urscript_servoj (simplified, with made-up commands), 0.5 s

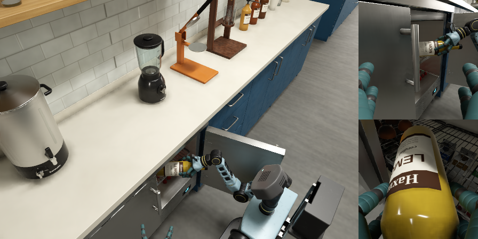R joints 29 -9 -14 117 17 -91 72, 557 -26 619, 68 52 -52, 65 -76 9, 72, tips 18 -42 131, 19 46 131, -19 44 131, -19 -41 131. L joints -3 35 51 115 -63 87 -135, 400 359 694, 59 -80 -7, -80 -59 -3, 112, tips 19 66 131, 19 -66 131, -19 -66 131, -19 66 131. Torso joints 230. Camera 3 690 1871, 46 -57 -69, -77 -63 0
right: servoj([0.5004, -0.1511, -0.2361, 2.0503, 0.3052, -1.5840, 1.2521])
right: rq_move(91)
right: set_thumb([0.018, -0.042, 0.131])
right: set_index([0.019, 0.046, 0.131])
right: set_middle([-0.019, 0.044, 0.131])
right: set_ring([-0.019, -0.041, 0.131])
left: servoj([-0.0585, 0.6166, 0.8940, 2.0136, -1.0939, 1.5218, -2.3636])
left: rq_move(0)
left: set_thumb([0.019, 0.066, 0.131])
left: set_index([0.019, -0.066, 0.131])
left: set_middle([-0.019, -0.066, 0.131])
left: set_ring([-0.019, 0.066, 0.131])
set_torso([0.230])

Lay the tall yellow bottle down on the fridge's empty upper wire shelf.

right: servoj([0.6422, -0.1930, -0.1897, 1.6617, 0.0426, -1.1971, 1.3869])
right: rq_move(125)
right: set_thumb([0.019, -0.011, 0.124])
right: set_index([0.020, 0.000, 0.119])
right: set_middle([-0.018, -0.002, 0.120])
right: set_ring([-0.018, 0.004, 0.117])
left: servoj([-0.0598, 0.6145, 0.8967, 2.0150, -1.0923, 1.5236, -2.3646])
